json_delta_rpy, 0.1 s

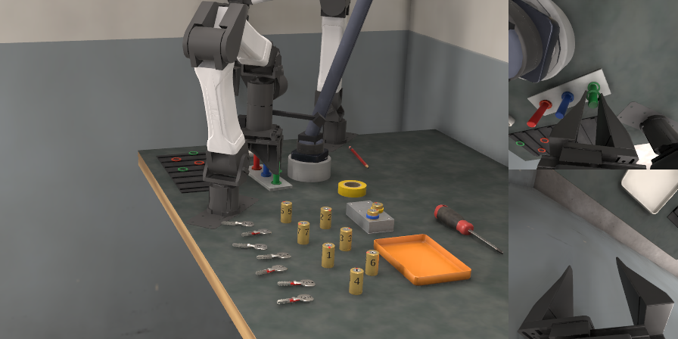R 301 -236 976, 10 3 -99, 3 100 3, 75. L 33 107 894, 2 0 -100, -29 96 0, 22. Camera -741 1737 1481, 43 -85 -31, -89 -46 2

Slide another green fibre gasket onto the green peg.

{"left": {"position": {"x": 0.3, "y": 0.3, "z": -5.8}, "grip": 0.16}}
